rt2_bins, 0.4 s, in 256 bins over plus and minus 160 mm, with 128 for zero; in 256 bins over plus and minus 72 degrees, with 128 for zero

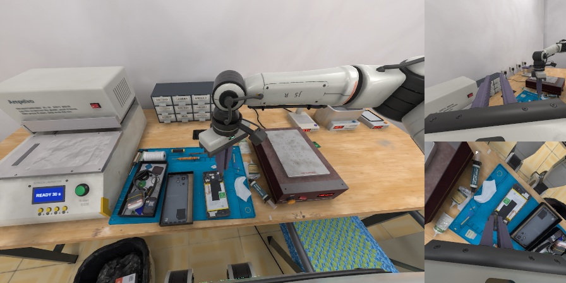R 408 -62 92, 0 0 -100, -51 86 0, 9. L 377 344 355, 73 -68 1, -68 -73 0, 24. Base. Head -5 46. Camera 150 -7 479, 70 -6 -72, -9 -100 0

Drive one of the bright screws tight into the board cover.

0 128 127 127 128 128 42 255 128 128 128 128 128 128 207 128 128 128 128 128
